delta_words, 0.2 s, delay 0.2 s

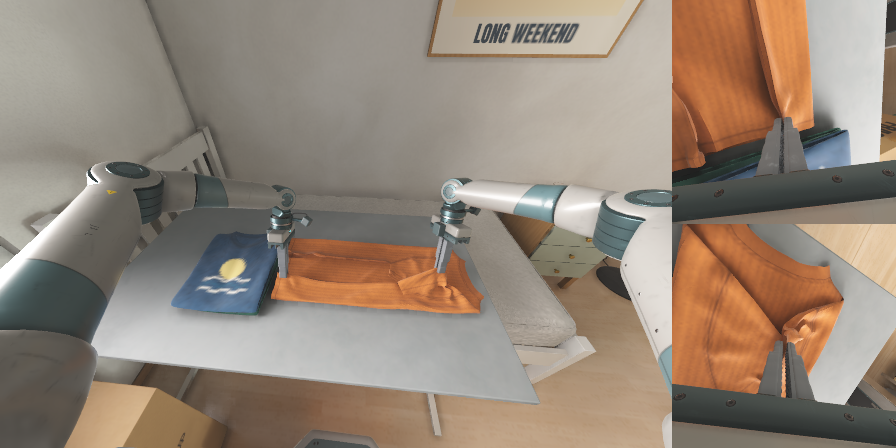R 342 589 466, -3 94 -33, 16 -32 -93, 6. L -176 617 467, -4 93 -37, -9 -38 -92, 2. Base. Camera 664, 0 65 76, 100 0 0

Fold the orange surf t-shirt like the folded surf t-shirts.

R right 3 down 18 away 15 tipnear 3 ccw 3 tipleft 1 open 2 L right 1 down 9 away 15 tipnear 2 close 1 B500500500
